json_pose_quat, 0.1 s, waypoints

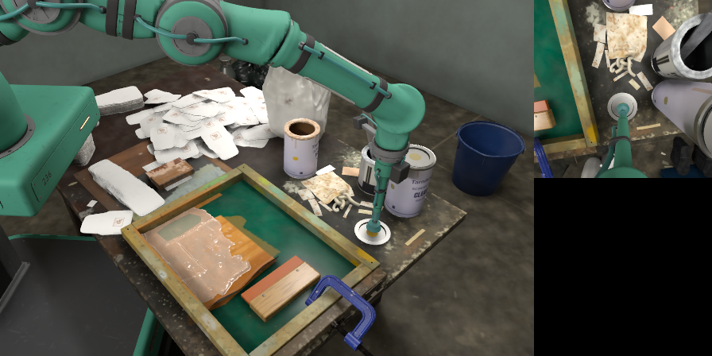R 779 115 11, 0 0 -100, 71 70 0, 40. Camera 597 -595 742, -6 76 -64, 100 7 -1
{"arm": {"position": [0.779, 0.115, 0.011], "rotation": [0.000, 0.387, 0.922, 0.002], "gripper": 0.040}}

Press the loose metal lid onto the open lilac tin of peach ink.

{"arm": {"position": [0.778, 0.115, 0.010], "rotation": [0.002, 0.387, 0.922, 0.004], "gripper": 0.000}}
